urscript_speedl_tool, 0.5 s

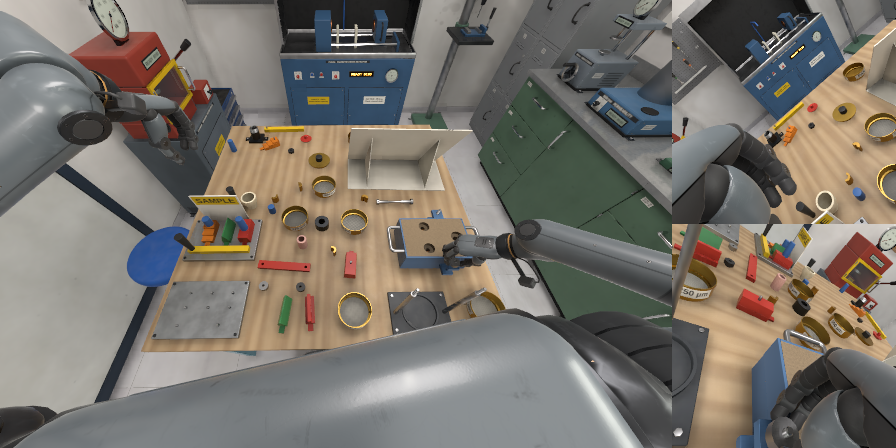R 361 626 272, -1 100 0, -87 -1 50, 19, tips 9 30 122, 25 64 124, 6 67 125, -13 40 60. L -309 297 374, 0 100 1, -6 1 -100, 26, tips 16 -25 124, 25 -68 124, 6 -68 125, -13 -40 67. Base. Head -11 57. Camera 1583, 0 84 55, 100 0 0

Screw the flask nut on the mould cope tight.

speedl(in_tool([0.000, 0.001, 0.000, 0.00, 0.00, 0.24]), a=5) # right
rq_move(244) # right
set_thumb([-0.007, -0.029, 0.018]) # right
set_index([0.000, 0.016, 0.008]) # right
set_middle([0.000, 0.016, 0.008]) # right
set_ring([0.000, 0.002, -0.004]) # right
speedl(in_tool([0.000, 0.000, 0.000, 0.00, 0.00, 0.00]), a=5) # left
rq_move(185) # left
set_thumb([0.000, 0.000, 0.000]) # left
set_index([0.000, 0.000, 0.000]) # left
set_middle([0.000, 0.000, 0.000]) # left
set_ring([0.000, 0.000, 0.000]) # left
set_base([0.000, 0.000, 0.000])
set_head([0.00, 0.00])
